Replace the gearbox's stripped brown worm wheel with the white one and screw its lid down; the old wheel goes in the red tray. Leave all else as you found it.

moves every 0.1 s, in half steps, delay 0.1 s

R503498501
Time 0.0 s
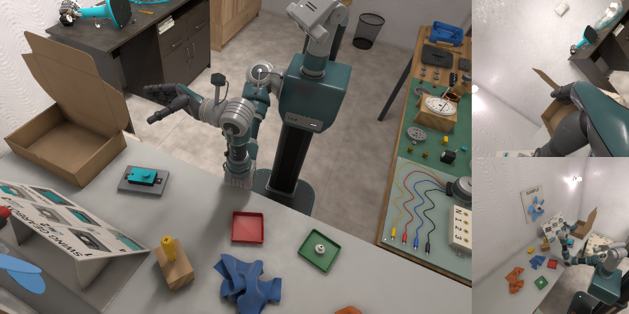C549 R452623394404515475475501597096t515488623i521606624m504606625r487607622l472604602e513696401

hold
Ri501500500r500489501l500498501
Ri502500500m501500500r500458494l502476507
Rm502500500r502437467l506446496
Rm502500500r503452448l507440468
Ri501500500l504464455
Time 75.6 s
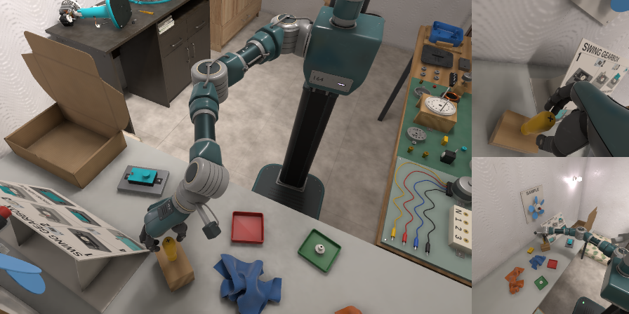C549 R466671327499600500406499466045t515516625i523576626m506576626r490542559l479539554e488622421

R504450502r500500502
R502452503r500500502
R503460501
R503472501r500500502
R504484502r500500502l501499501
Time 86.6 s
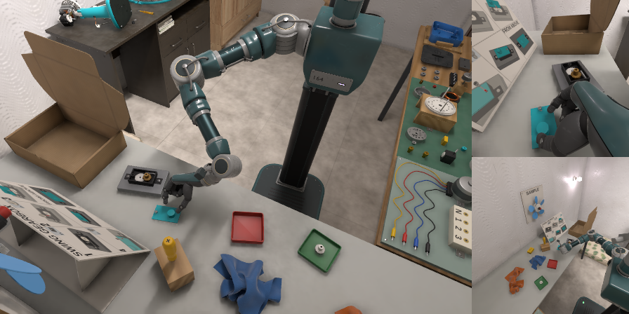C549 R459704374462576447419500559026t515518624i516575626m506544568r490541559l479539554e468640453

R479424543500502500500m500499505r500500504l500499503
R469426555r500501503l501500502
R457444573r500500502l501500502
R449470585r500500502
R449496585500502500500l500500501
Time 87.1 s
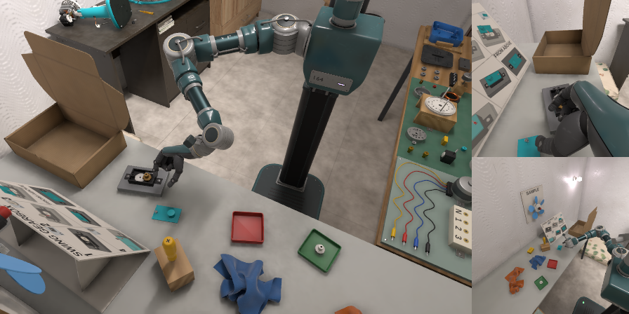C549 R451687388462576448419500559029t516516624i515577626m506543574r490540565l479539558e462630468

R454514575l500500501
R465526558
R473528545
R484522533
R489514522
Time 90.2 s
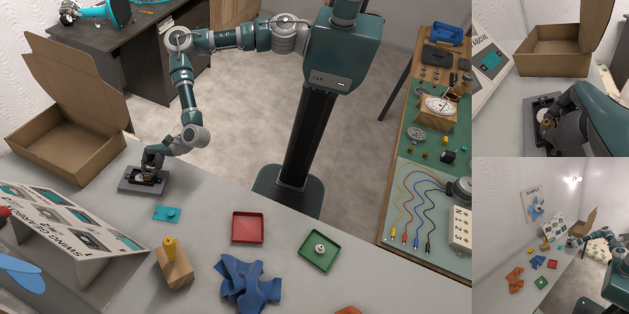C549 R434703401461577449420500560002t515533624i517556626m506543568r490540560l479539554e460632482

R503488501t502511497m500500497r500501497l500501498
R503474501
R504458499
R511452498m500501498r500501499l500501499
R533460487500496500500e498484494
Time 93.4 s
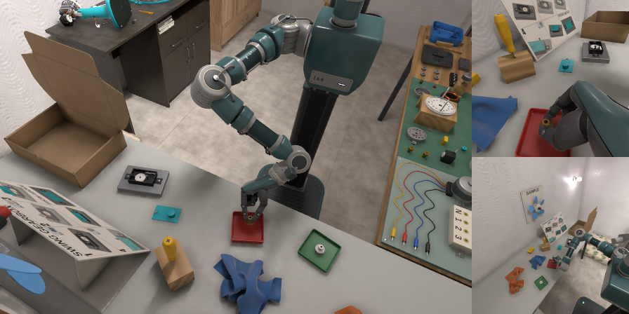C549 R519701362488577437402500519003t517532624i516555626m506545563r489543556l478541551e488627421

R502532503
R503526501
R503518501t499512497
R503512501
hold
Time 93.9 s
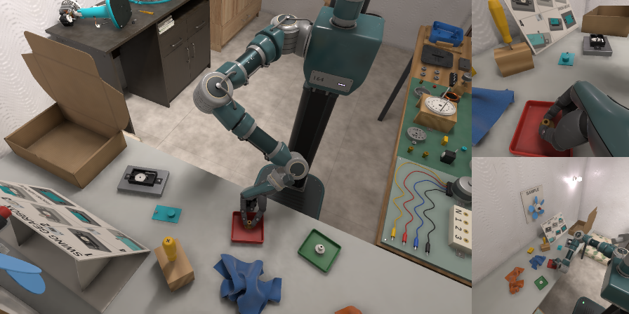C549 R519708362488577437402500519003t517532624i516555626m506545563r489543556l478541551e489632421

hold
hold
Rt501506498i501493498
Rt501500500i500499500
R501496502t500499500i500501500
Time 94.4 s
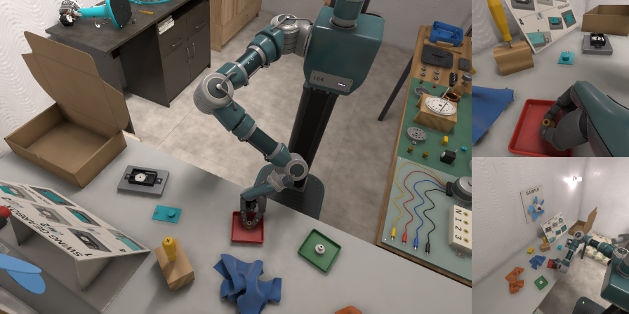C549 R519709362488577437402500519003t516532624i516556626m506545563r489543556l478541551e490632421

R502494503t500499500i500501500
R505486507t500498500i500502500
R505478511499500503500t500497500i500503500
R512466514499498503500t500493500i499511499m500498503r500499502l500500502
R523462513500496500500t500488500i499515499m500499503r500498506l500499503
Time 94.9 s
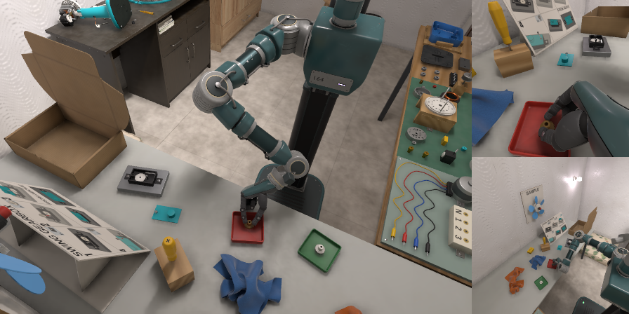C549 R519706363487577437402500519008t516529625i516558626m506545563r489543556l478541551e489631421

R546472500500490500500t499486500i499516499m500499507l501498506
R570486486500484500500t499491500m500500506
R591494477500480500500t500498500m500500506r500500502l500500503e561484454
R602496472500478500500m500500504r500500502l500500502e572478449
R608496470500476500500m500500503
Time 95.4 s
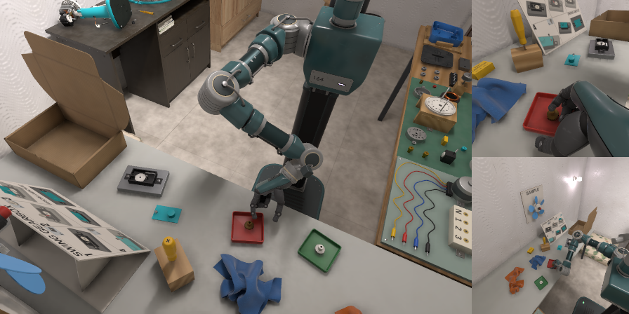C549 R533700362494577436400500509030t515515625i515577625m506544571r490541563l478539557e495627415

R610498469500476500500r500500502
R602496472500476500500l501500501
R592496476500478500500r500500502
R576496480500482500500
R561498483500486500500
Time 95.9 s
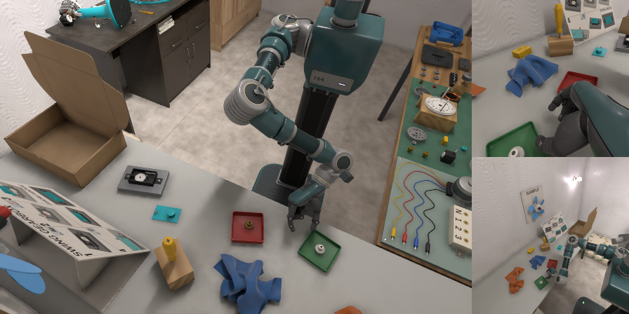C549 R561699354508577436401500488029t515516625i515577625m506544574r490541565l479539559e513627406

R545498488500490500500
R532498493500494500500
R517498496
hold
hold
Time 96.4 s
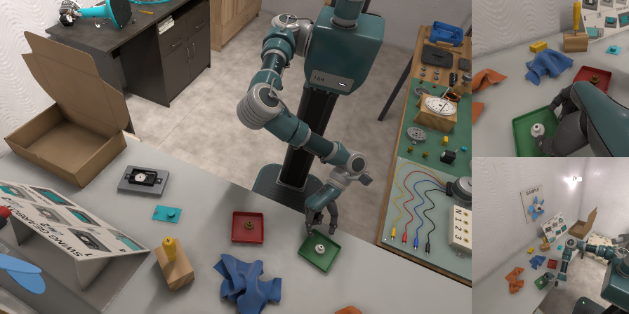C549 R572699350512577437402499480029t515516625i515577625m506544574r490540566l479539559e521627403

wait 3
R501500502
hold
hold
R501508497t500506500i500495500
R502518492499498498500
R504528485t500505500i500495500e501534504
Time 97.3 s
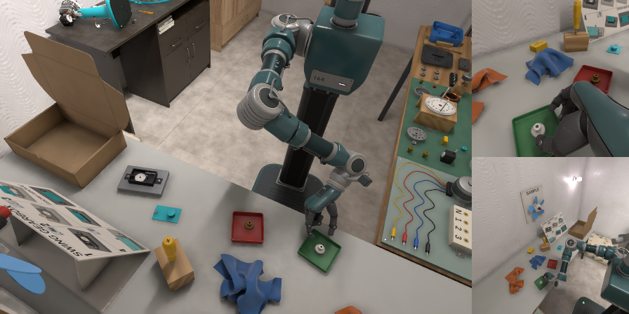C549 R572700350513577437402500480025t515519625i515574625m506544574r490540566l479539559e521627403

R505532482t500505500i500496500e500546507
R503532483t500505500i500496500e506542505
R503526483t500505500i500496500e502532506
R505520489t500505499i500495500e503526505
R503514493t500506500i500495500
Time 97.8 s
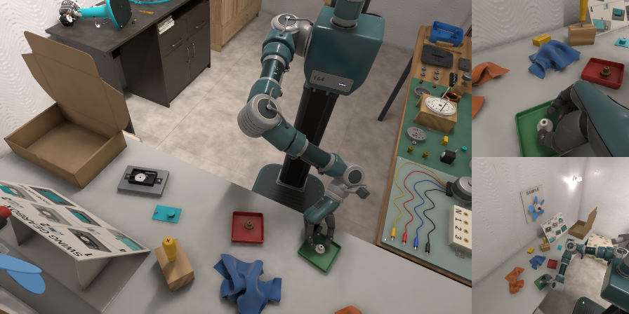C549 R572708345514577437402500479014t516527625i515568625m506544574r490540566l479539559e522636404

Ri500495500
Rt499504500i500495500
Rt499505500i500495500
Rt499505500i500495500
Rt500503500i500499500
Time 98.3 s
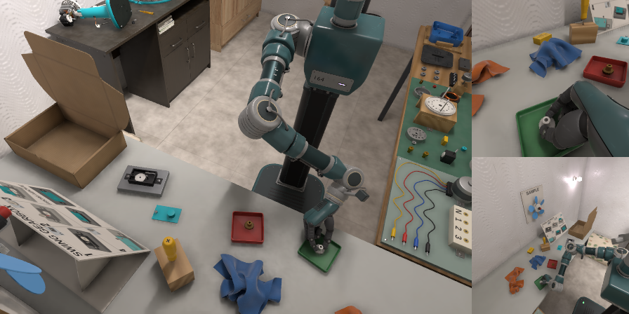C549 R572709344514576437402500479004t515534625i515561626m506544574r490540566l479539559e522638405

Rt501504498i501495498r500500499
Rt501508497i502491497m500500497r500500497l500500498
Rt501512496i502488496
Rt501512496m500500497r500500497l501500497
Rm500500497r500500497
Rm500500497l501501498
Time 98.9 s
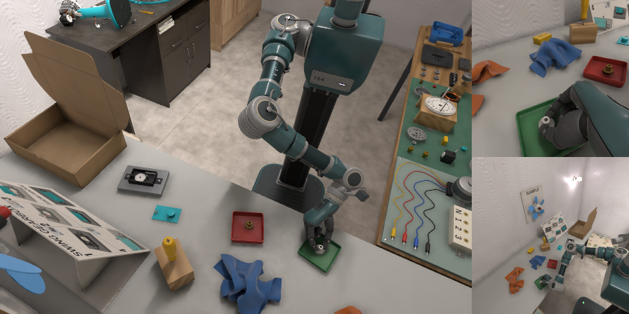C549 R572709344514576437402500479003t515534625i516561626m507544571r490540563l479539557e522638405

Rm500500497r500500497l500500498
hold
R503498501m500500497r500501497l500500498
R503486501
R499470503m500500497r500501498l500501498
R492456506
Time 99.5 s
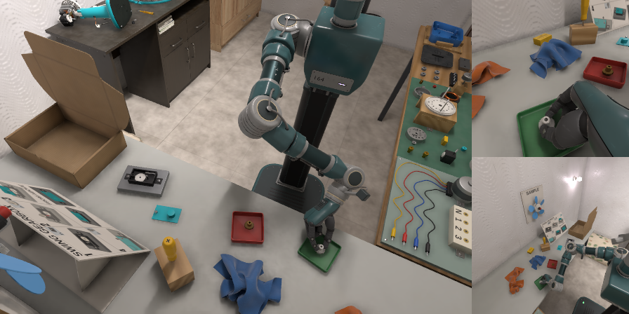C549 R573708344514576437402500479003t515534624i516561626m507544565r490541558l478540553e522638405

R480450509500504500500m500501498r500501498
R451462521500510500500l500501499
R426480533500514500500
R402490540500518500500
R391492545500520500500
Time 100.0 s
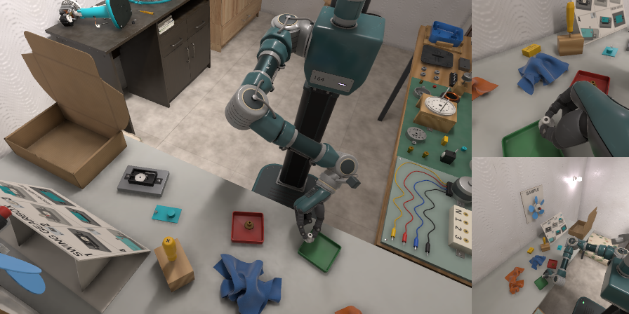C549 R560699350509576436401500486004t515534624i516561626m507545563r490542556l478541551e512631407

R384492550500522500500e425464536
R382492551498522501500e424458542
R383492548500522500500
R383494548500522500500
R383492548501522502500
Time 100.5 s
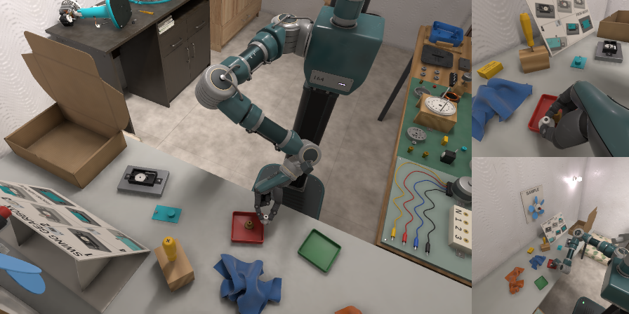C549 R528697362497576435400501506004t515534624i516561626m507545563r490542556l478542551e491624418

R384492550501522502500
R384492550500522500500
R383492548500522500500
R383492548501522502500
R383492548501522502500
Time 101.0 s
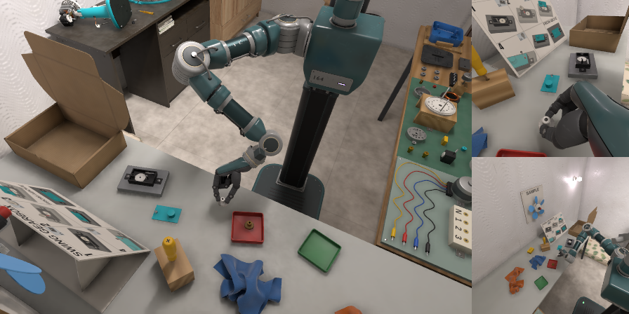C549 R496695375484576437403501525004t515534624i516561626m507545563r490542556l478542551e473620438

R386490549500522500500
R386492549500522500500
R389492547500522500500
R396492542500520500500
R406492540501518502500
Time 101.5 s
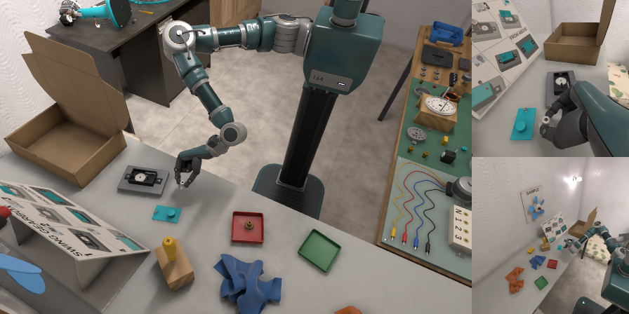C549 R464693388473577442410501544004t515534624i516561626m507545563r490542556l478542551e462617462

R411492536499518503500
R422492531498516501500
R431494530500514500500
R440496526500512500500
R450500522500510500500
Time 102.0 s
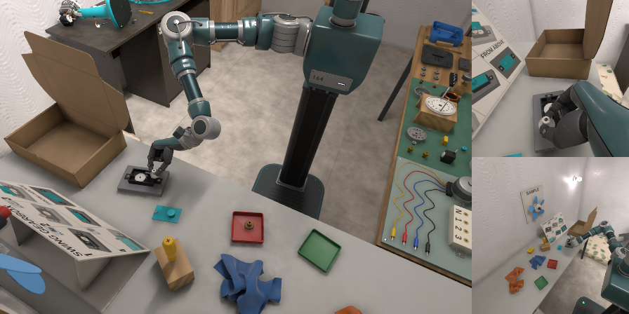C549 R442692397464577447417501556004t515534624i516561626m507545563r490542556l478542551e460617476

R467510515e501498509
R481522511501504502500
R493522505
R501518502
R503508501
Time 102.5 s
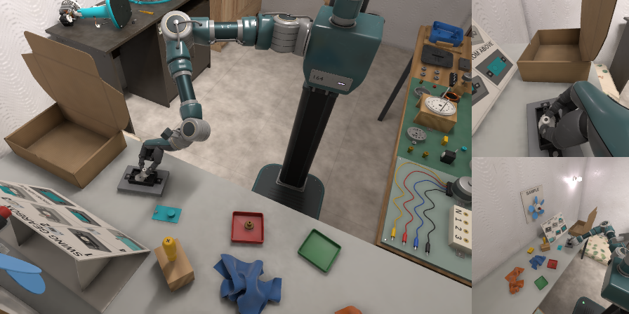C549 R435696400462577448420500560004t515534624i516561626m507545563r490542556l478542551e459618478

hold
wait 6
R504496502
R506494505
R506496505
R503504505
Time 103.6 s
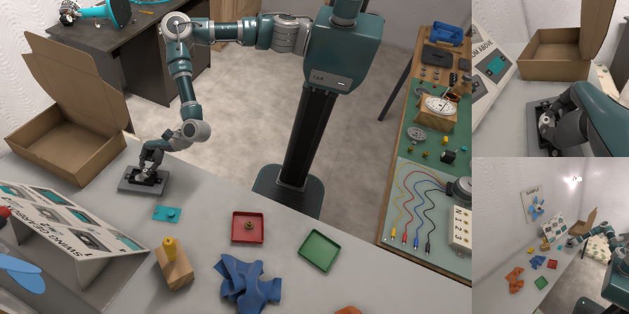C549 R435697400462577448420500560004t515534624i516561626m507545563r490542556l478542551e459618478

R504510502
R503510501
R503510501
R501510502
R503498501
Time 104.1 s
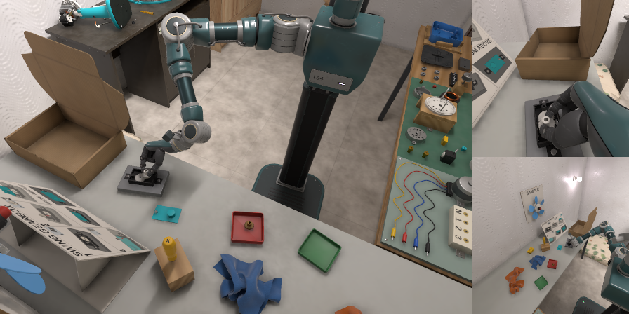C549 R435698400462576448420500560004t516534624i516561626m507545563r490542556l478542551e460619477

hold
R500498500
hold
hold
hold
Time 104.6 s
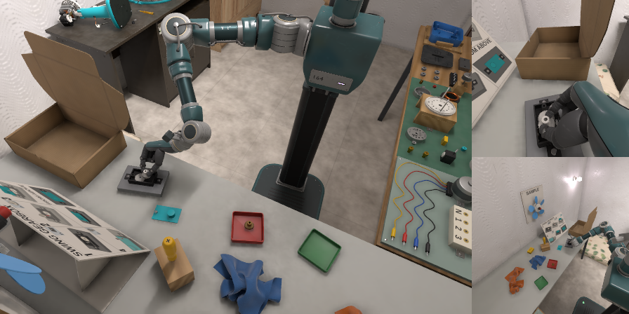C549 R435698400462577448420500560004t516534624i516561626m507545563r490542556l478542551e460619477

hold
R504496502
R504494502
R501492502
R499492503
R501498504
R502504503
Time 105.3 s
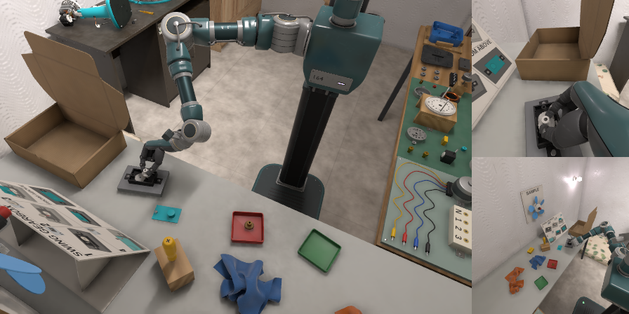C549 R435697401462577448420500560004t516534624i516561626m507545563r490542556l478542551e459619478

R503510501
R503510501
R503510501
R503512501
R503510501
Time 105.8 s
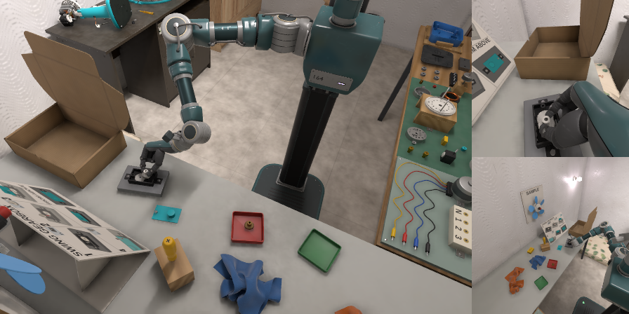C549 R435700401462577448420500560004t516534624i516561626m507545563r490542556l478542551e460619477

R504510502
R504510502
R503510501
R503510501
R503510501
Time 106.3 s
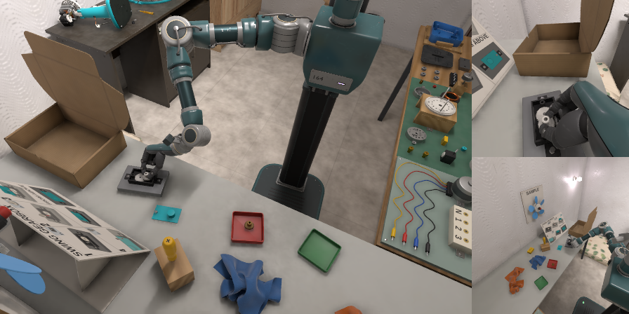C549 R435703401462577448420500560004t516534624i516561626m507545563r490542556l478542551e460621476

R503506501
R503498501
hold
hold
hold
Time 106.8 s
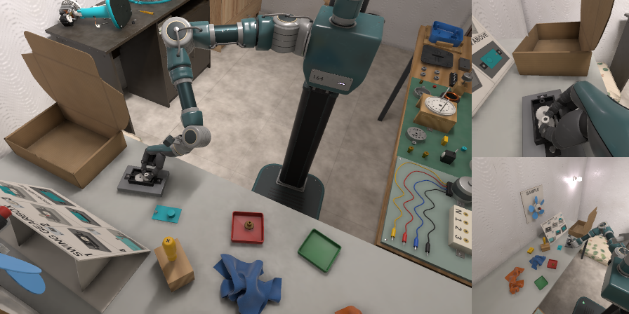C549 R435704401462577448420500560003t516535624i516561626m507545563r490542556l478542551e460621475

hold
hold
Rt500509497i502490497r500501500
R504496502t499498499i500501499m500500502r500499502l501500501
Rt499484500i499514500m500499507r500498506l501498505
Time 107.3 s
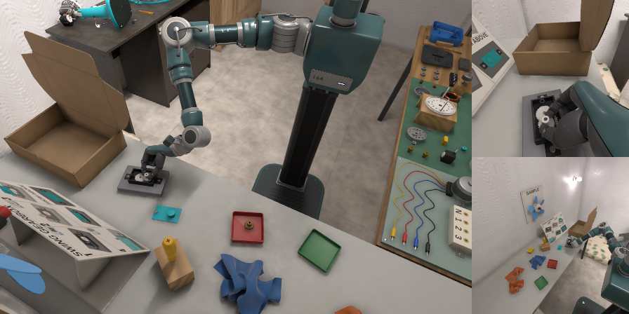C549 R435704401462577448420500560003t516535624i516561626m507545563r490542556l478542551e460621475

R501492502t499478501i499519500m499499509l501498507
R503486505t499481501i499517500l500498506
R510478508t498484500m500500505r500500502
R517466508t499494500i500502500r500500502l500500502
R524462503t500499500r500500502
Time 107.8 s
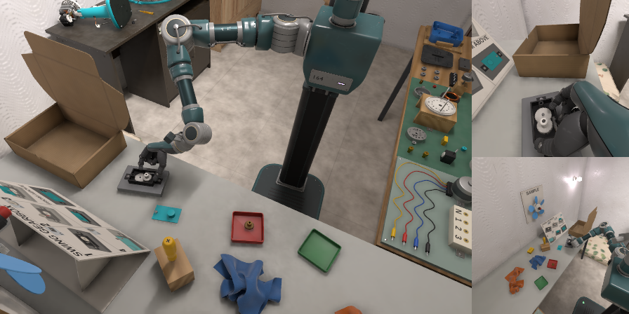C549 R436700402462577448420500560037t515511625i515581625m506544574r490540563l478539559e460620477

R538472481t500502500r500500502
R550484456r500500502
R563494436500498500500
R568500429e516500414
R566506433
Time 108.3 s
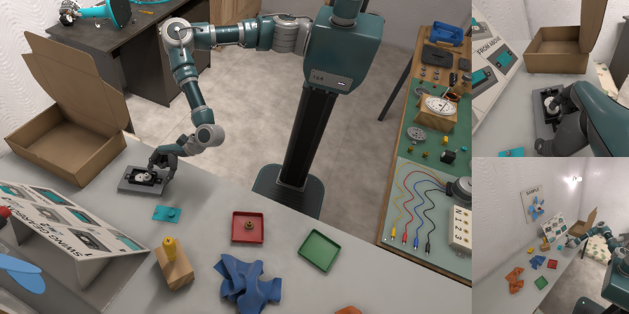C549 R448695392462577448419500559035t515512625i515581626m506544575r490540566l478539560e461619470

R560514439498500501500
R549522452
R539524461
R528520474
R520514484
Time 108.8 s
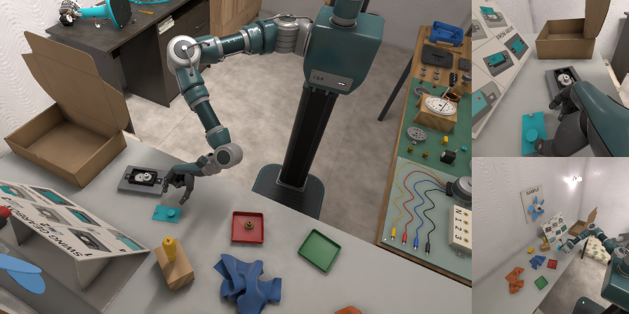C549 R461701378462576448419501559035t515512624i515581626m506544575r490540566l478539560e467622450

R512506492
hold
hold
hold
R498508497t500505500i500495500
R493516490
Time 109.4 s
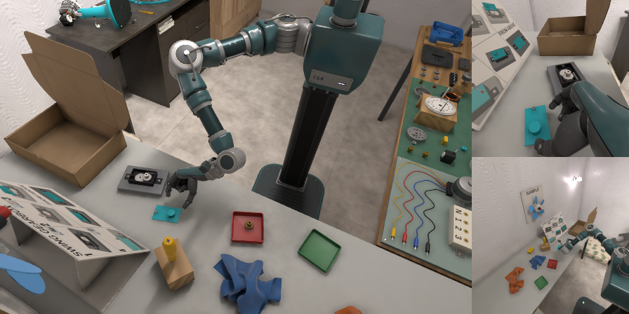C549 R463702376462576447419501559035t515512625i515581626m506544575r490540566l478539560e468624447

R490526485i500495500
R488528482501498502500t500504500i500494500
R490528482t500504500i500494500
R491524487t500504500i500494500
R493518490t500504500i500494500
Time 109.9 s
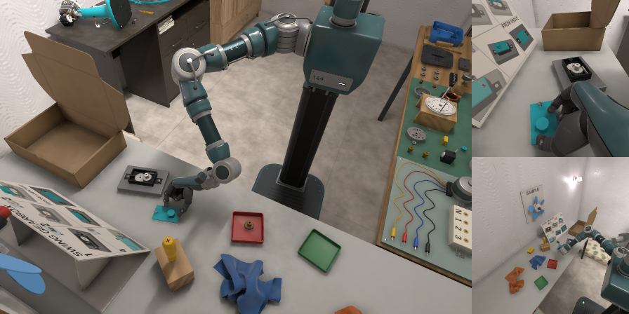C549 R459709372462576448419500558023t515519625i515571626m506544575r490540566l478539560e470628444

R495512493t500505500i500494500
Rt500505500i500494500
Rt500505500i500494500
Rt500505500i501493500
R503498501t500505500i501493500
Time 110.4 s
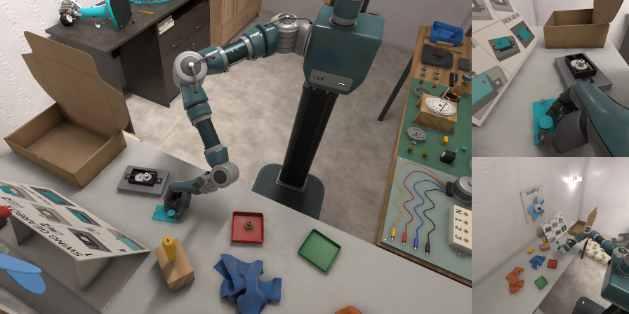C549 R458712371462576447419500558012t515526625i515563626m507544575r490540566l478539560e471629442

Rt500504499i501495498m500500499
Rt500510497i501490496m500500497r500500498l501500498
Rt501516495i502486494r500500497
Rm500500497r500500497l501500497
Rt501516496i502486496m500500497r500500497
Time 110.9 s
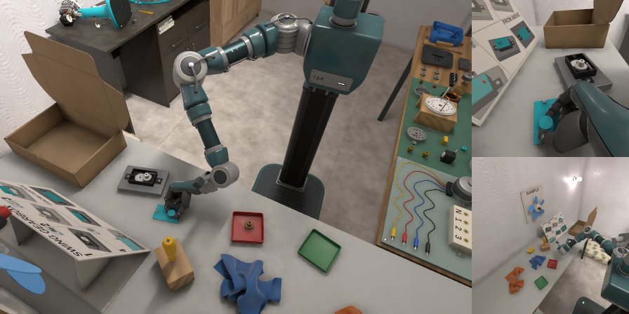C549 R458712371462576447419500558010t515527624i516560625m507544572r490540563l479539558e471629442

Ri502485495m500500497r500500497l501500497
Rm500500497r500500497
hold
Rm500500497r500501497l500500498
hold
R501492502m500500497l500501498
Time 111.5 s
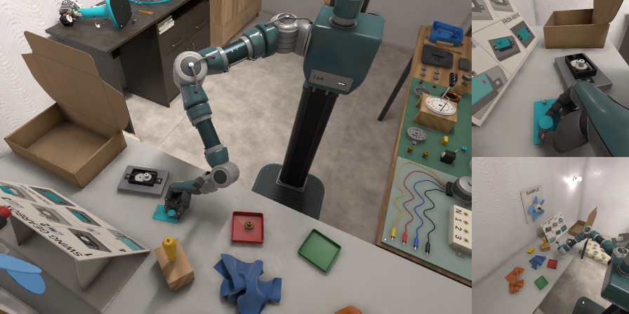C549 R458712371462576447419500558010t515527624i515560626m507544567r491540558l479539554e471629442

R501482502
R501468502m500500497r499501499l500501499
R502456503
R495444511
R484438526500498500500m500501500r500501499l500501499e477462540
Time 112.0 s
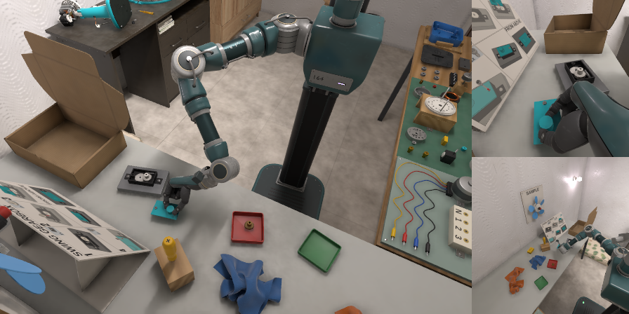C549 R458704371462576447419500558010t515527624i515560626m507544563r490541557l479541552e470626444

R469440543500496500500e470460559
R455448558500494500500
R447464568500494500500
R445482572500496500500
R449494567500496500500
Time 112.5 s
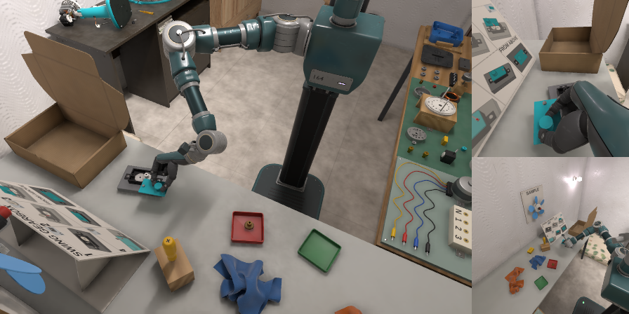C549 R447692384465577446416500555010t515527624i515560626m507545563r490542556l478542551e462618461

R452498562500496500500
R460500554500496500500
R467502547
R473510535499498503500
R484520523
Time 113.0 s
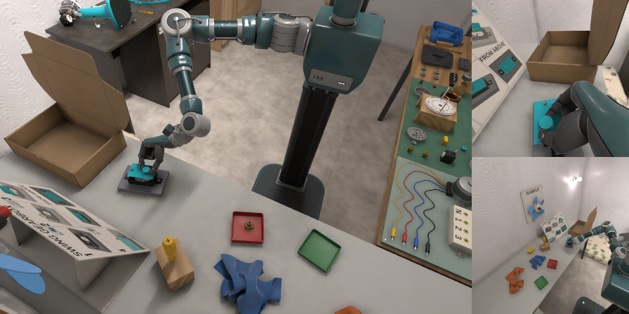C549 R435692399467577445415500552010t515527624i515560626m507545563r490542556l478542551e459618481

R493524512500498500500
R501520504
R502514503
R503504501
hold
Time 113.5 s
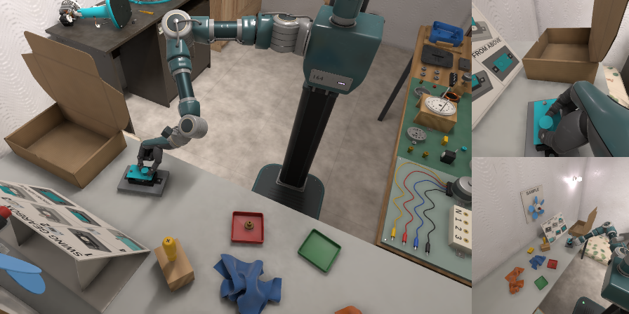C549 R434698401467577445414500551010t515527624i515560626m507545563r490542556l478542551e459619484

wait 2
R504500502498502501500
R505504504497502502500
R504506502
R502506503
R501504502
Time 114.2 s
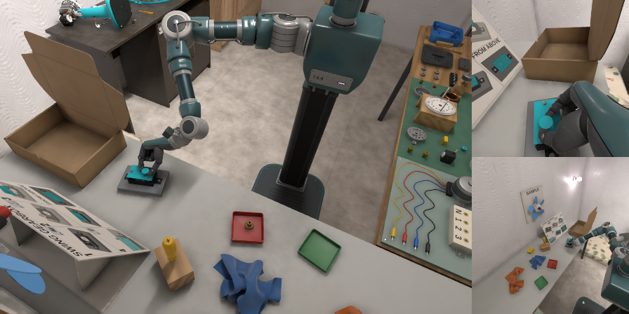C549 R434698401466575444414500552010t515527624i515560626m507545563r490542556l478542551e459620483

hold
R503498501
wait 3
R504500502
R504504502t502515496r500501500
R503506501
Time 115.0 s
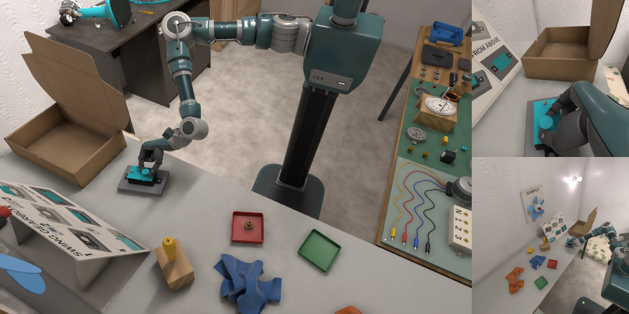C549 R434699401466575444415500552010t515527624i515560626m507545563r490542556l478542551e459620483

R502506499
R503506501
R503504501e499496496
R503504501e500496493
R503504501
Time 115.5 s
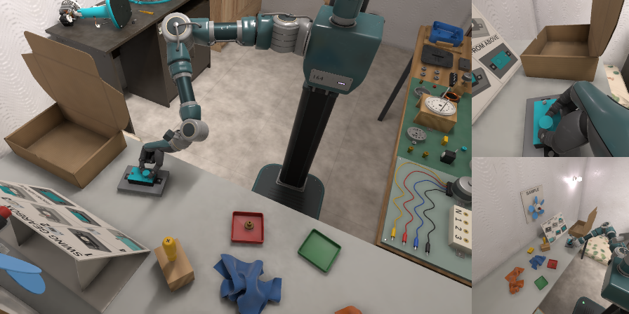C549 R434701401466576444415500552010t516527624i515560626m507545563r490543556l478542551e459620481

hold
R503502501
hold
hold
R503500501499496498500
R501500502499494498500
